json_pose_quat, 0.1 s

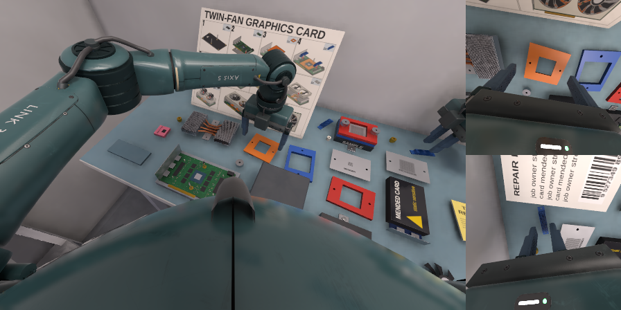R 450 -583 44, 0 -1 -100, -100 9 0, 26. L 465 -87 53, 0 1 -100, -50 -87 0, 104. Base. Head 0 54. Camera 102 0 475, 58 0 -81, 0 -100 0
{"right": {"position": [0.450, -0.583, 0.044], "rotation": [0.001, 0.676, -0.737, 0.004], "gripper": 0.026}, "left": {"position": [0.465, -0.087, 0.053], "rotation": [0.002, -0.966, 0.258, 0.002], "gripper": 0.104}, "base": [0.000, 0.000, 0.000], "head": [0.001, 0.949]}

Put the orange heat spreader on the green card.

{"right": {"position": [0.449, -0.583, 0.044]}, "left": {"position": [0.465, -0.088, 0.048], "rotation": [0.002, -0.964, 0.266, 0.002]}}
